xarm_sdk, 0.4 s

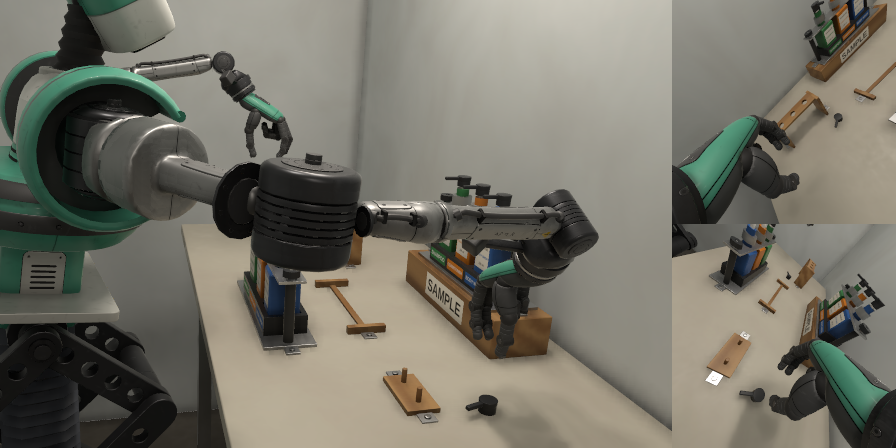R 518 -398 909, 0 0 -100, 28 96 0, 40, tips 15 20 125, 23 75 126, 6 74 126, -10 41 66, -21 39 60. L 508 388 1031, 0 0 -100, -91 42 0, 45, tips 15 -17 124, 24 -77 125, 6 -77 126, -10 -40 66, -22 -39 59. Base. Camera -92 -1017 1293, 48 84 -27, 88 -48 6
right.set_servo_cartesian([517.8, -398.3, 908.9, -179.8, -0.2, 163.7])
right.set_gripper_position(350)
right.move_thumb(14.9, 19.9, 124.6)
right.move_index(23.4, 74.6, 125.9)
right.move_middle(6.3, 74.2, 125.5)
right.move_ring(-9.9, 40.8, 65.6)
right.move_little(-21.4, 38.8, 60.1)
left.set_servo_cartesian([508.0, 388.5, 1031.2, 179.9, -0.1, -114.7])
left.set_gripper_position(397)
left.move_thumb(14.6, -16.9, 124.4)
left.move_index(23.5, -76.9, 125.4)
left.move_middle(6.0, -76.6, 125.8)
left.move_ring(-9.7, -40.0, 65.6)
left.move_little(-21.6, -39.3, 59.0)
base.move(0.0, 0.0, 0.0)

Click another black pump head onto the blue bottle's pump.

right.set_servo_cartesian([519.3, -405.3, 855.4, -179.4, -0.2, 182.0])
right.set_gripper_position(352)
right.move_thumb(15.0, 19.5, 124.7)
right.move_index(23.5, 74.5, 125.9)
right.move_middle(6.3, 74.2, 125.7)
right.move_little(-21.3, 38.9, 59.7)
left.set_servo_cartesian([508.0, 388.5, 1031.1, 179.9, -0.1, -114.8])
left.set_gripper_position(399)
left.move_thumb(14.8, -16.7, 124.4)
left.move_middle(5.9, -76.6, 125.7)
left.move_little(-21.4, -39.3, 58.7)
base.move(0.1, 0.0, 0.0)
